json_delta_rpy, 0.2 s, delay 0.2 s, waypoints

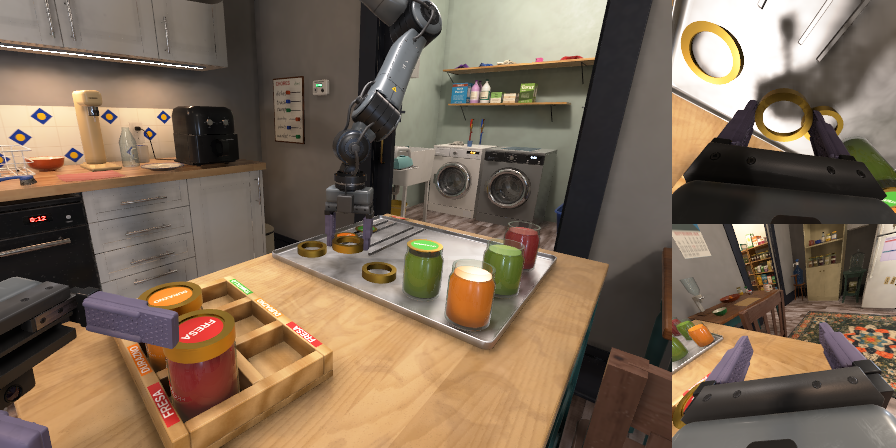R 582 -138 171, 66 74 -10, 75 -66 0, 94. L 205 293 62, 0 0 -100, 73 68 0, 72. Base. Camera 809 -109 330, -81 50 -30, 52 86 1

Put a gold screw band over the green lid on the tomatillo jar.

{"right": {"position": {"x": 0.7, "y": 0.2, "z": 0.4}}, "left": {"position": {"x": 118.8, "y": 33.9, "z": 74.2}, "rotation": {"roll": 0.1, "pitch": 0.1, "yaw": 46.9}, "grip": 0.64}, "base": {"forward": -0.4, "left": 0.2, "turn_left": 0.0}}
